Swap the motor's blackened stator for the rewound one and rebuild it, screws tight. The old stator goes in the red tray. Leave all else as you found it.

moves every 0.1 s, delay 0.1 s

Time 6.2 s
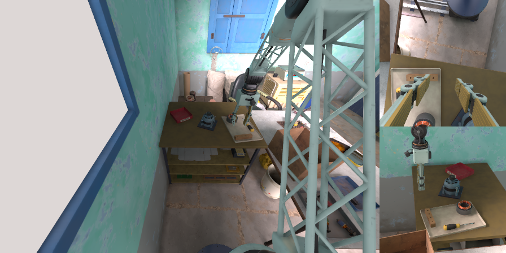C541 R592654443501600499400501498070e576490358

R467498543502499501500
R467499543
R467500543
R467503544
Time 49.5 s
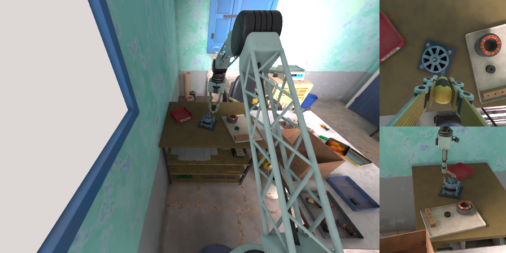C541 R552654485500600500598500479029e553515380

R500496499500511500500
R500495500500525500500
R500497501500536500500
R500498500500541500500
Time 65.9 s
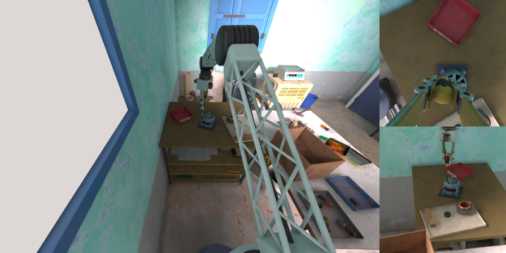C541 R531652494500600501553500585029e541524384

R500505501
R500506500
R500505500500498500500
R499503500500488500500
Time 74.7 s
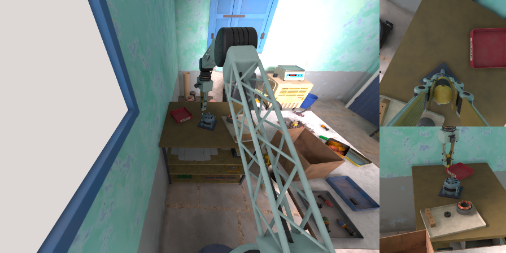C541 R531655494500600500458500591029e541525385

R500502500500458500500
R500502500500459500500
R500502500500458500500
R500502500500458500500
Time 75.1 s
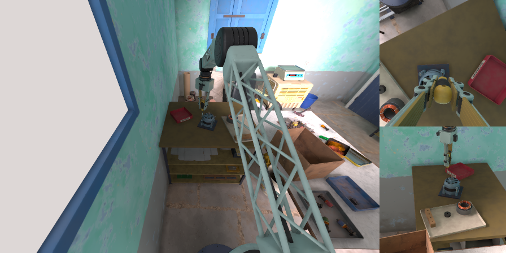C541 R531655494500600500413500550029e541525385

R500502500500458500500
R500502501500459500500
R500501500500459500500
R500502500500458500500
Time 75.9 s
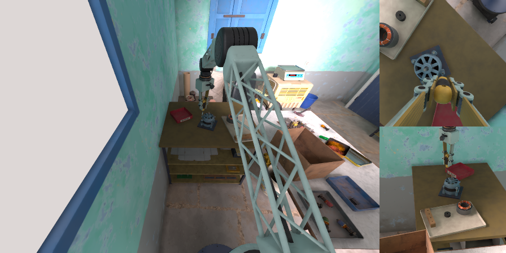C541 R531655494500600500423500436029e541525385

R500502500500459500500
R500501500500458500500
R500501501500458500500
R500501501500458500500
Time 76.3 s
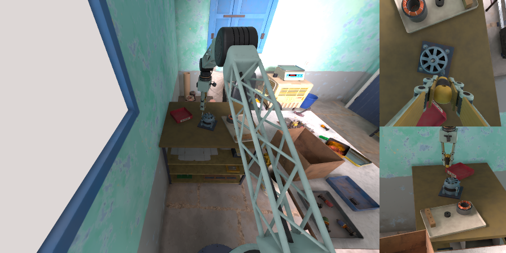C541 R531655494500600500474500403029e541525385

R500502500500459500500
R500502500500459500500
R500502500500459500500
R500502500500459500500
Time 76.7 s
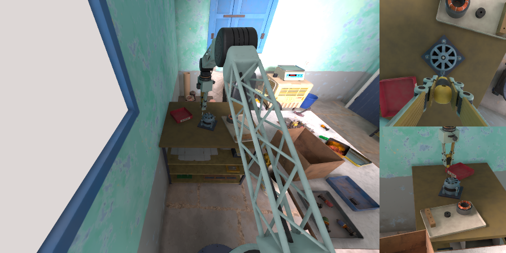C541 R531655494500600500534500406029e541525385

R500502500500460500500
R500502500500471500500
R500501500499484500500
R500499500500496500500
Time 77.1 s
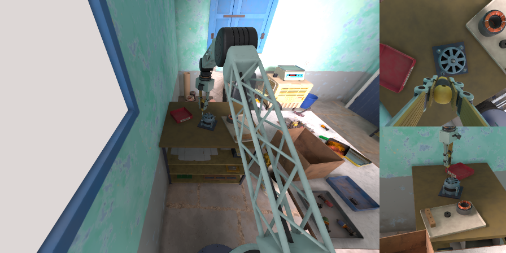C541 R531655494500600500578500437029e541525385

R500496500500506500500
R500495500500520500500
R500496500500533500500
R500498500500540500500
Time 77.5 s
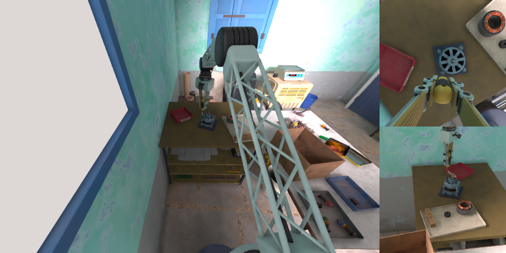C541 R531653494500600500572500430029e541525385

R500498500500541500500
R500500500500541500500
R500501499500541500500
R500500500500540500500
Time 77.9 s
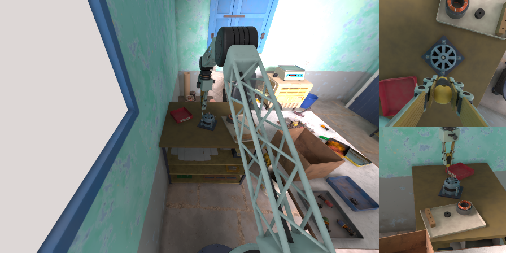C541 R531653494500600500519500402029e541525385

R500499500500540500500
R500500500500541500500
R500500499500541500500
R500500500500541500500
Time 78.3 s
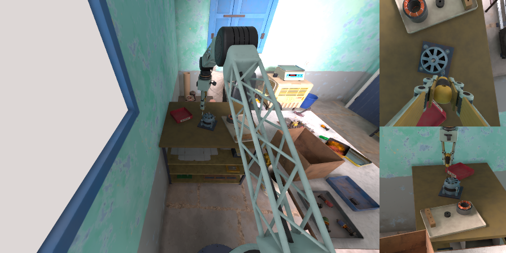C541 R531653494500600500459500409029e541525385

R500500500500541500500
R500500500500540501500
R500500500500540501500
R500500500500541500500
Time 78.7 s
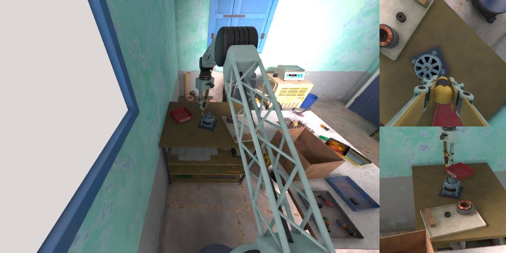C541 R531653494500600500414500449029e541525385

R500500500500541500500
R499500500500541500500
R500499500500541500500
R500500500500541500500
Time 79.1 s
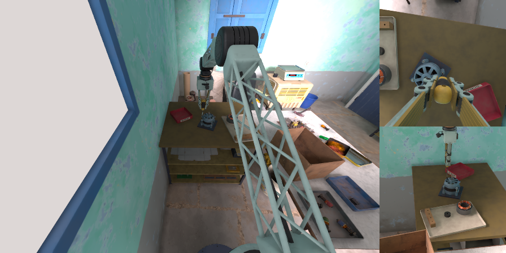C541 R531653494500600500400500507029e541524385

R500500500500541500500
R500500500500541500500
R499500500500540500500
R500500500500540500500
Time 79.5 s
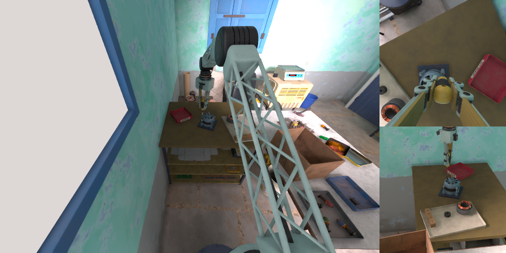C541 R531653494500600500423500564029e541524384

R500500500500541500500
R500500500500541500500
R500500500500541500500
R500500500500541500500
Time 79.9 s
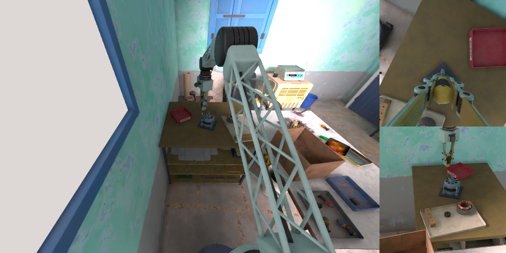C541 R531653494500600500473500596029e541525385

R500500500500541500500
R500500500500540500500
R500501500500538500500
R500503500500530500500
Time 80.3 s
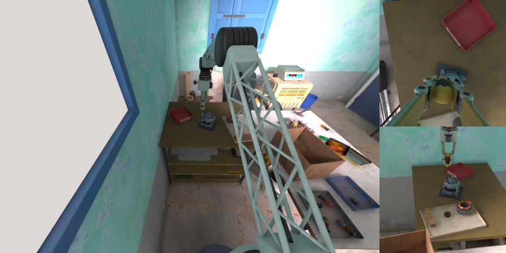C541 R531653494500600500534500594029e541525385

R500505500500519500500
R500504500500509500500
R500502500500503500500
hold
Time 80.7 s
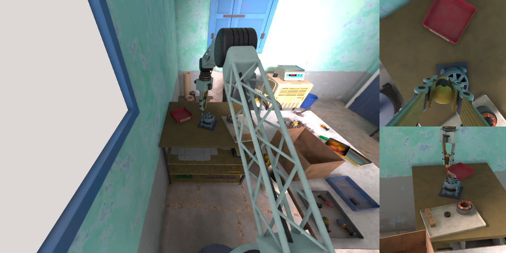C541 R531655494500600500562500579029e541526385

hold
R500502500500483500500
R500502499500466500500
R500502499500458500500
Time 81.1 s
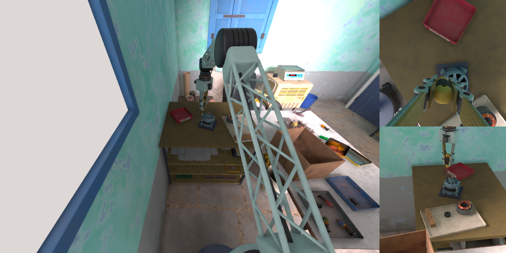C541 R531655494500600500555500584029e541526385

R500502500500458500500
R500502500499458500500
R500502500499459500500
R500502500500459500500
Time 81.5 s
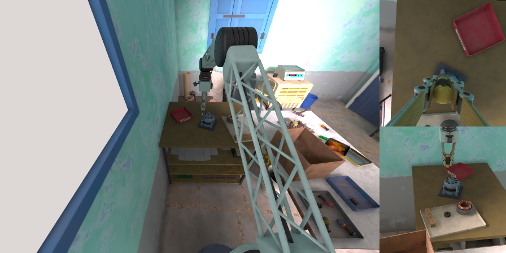C541 R531654494500600500497500600029e541525385

R500502500500458500500
R500502500500458500500
R500502500500458500500
R500501500500458500500
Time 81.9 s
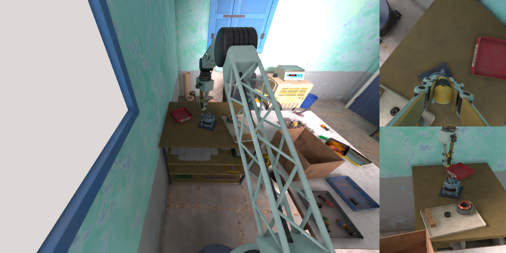C541 R531654494500600500441500580029e541525385

R500501500499458500500
R500502500499458500500
R500502500500459500500
R500502500500459500500
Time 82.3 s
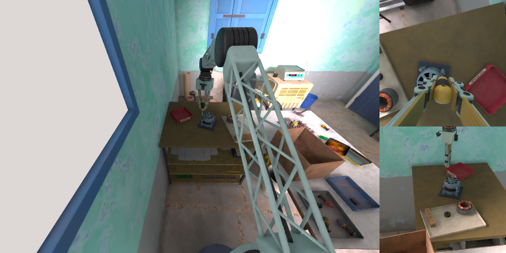C541 R531654494500600500405500531029e541525385

R500501500500459500500
R500501500500459500500
R500502500500458500500
R500502501499459500500
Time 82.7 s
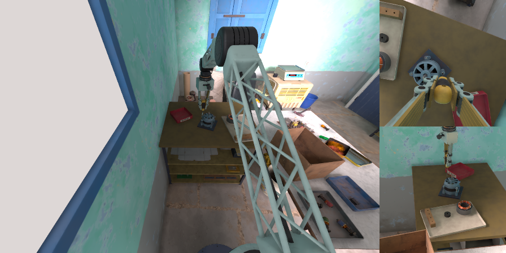C541 R531654494500600501404500472029e541525385

R500502501499459500500
R500502500500459500500
R500501499501459500500
R500501500500459500500
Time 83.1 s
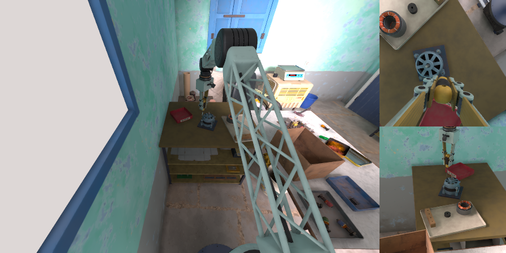C541 R531654494500600500438500422029e541526385

R500501500500459500500
R500501501500459500500
R500501500500460500500
R500502500500460500500
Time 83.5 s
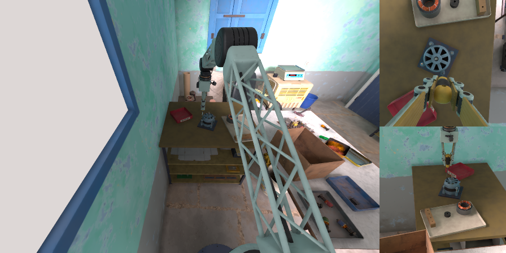C541 R531654494500600500495500400029e541525385

R499502500500459500500
R499502500500459500500
R500501500500460500500
R500501500499464501500
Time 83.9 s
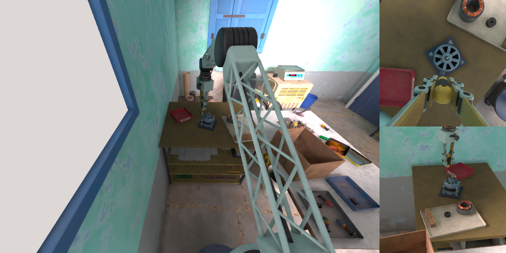C541 R531654494500600500553500415029e541525385

R500501500499475501500
R500501500500488500500
R499498499500500500500
R500496500500511500500
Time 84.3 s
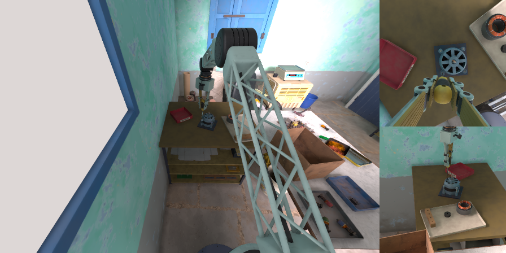C541 R531654494500600500581500441029e541525385

R500495500499525501500
R500496500499536501500
R500498500500540500500
R500499500500540499500
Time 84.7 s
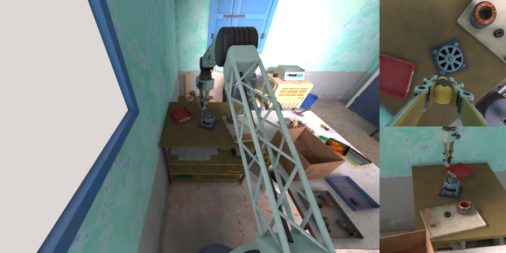C541 R531653494499600500557500418029e541525385

R500499500500541499500
R500500500500541500500
R500500500500541500500
R500500500500541500500
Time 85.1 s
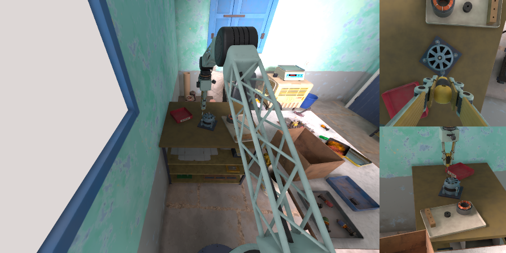C541 R531653494500600500500500400029e541525385

R500500500500540500500
R500500499500540500500
R500500499500541500500
R500500500500541500500
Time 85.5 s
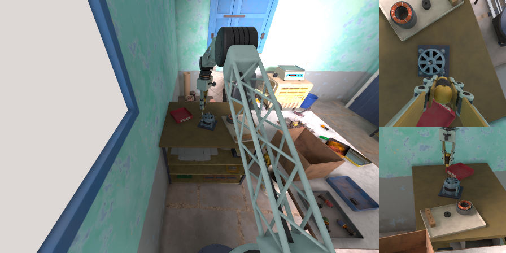C541 R531653494500600500442500418029e541525385

R500500500500541500500
R500500500500541500500
R500500500500540500500
R500500500500541500500
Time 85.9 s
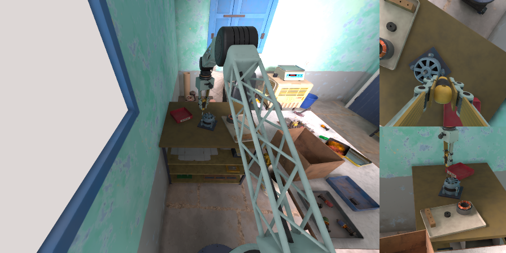C541 R531653494500600500406500467029e541525385

R500500500500541500500
R500500500500541500500
R500500500500541500500
R500500500500541500500
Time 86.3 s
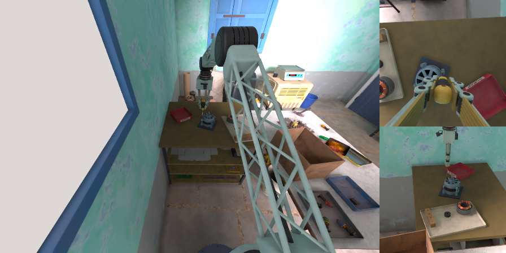C541 R531653494500600500404500527029e541525385

R499500500500540500500
R499500500500540500500
R500500500500541500500
R500500500500541500500
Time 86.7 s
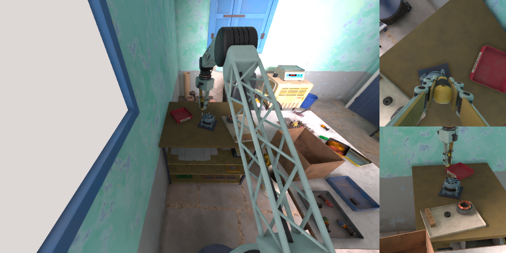C541 R530653494500600500437500577029e541525385

R500500500500541500500
R500500500500541500500
R500500500500541500500
R500500500501540500500
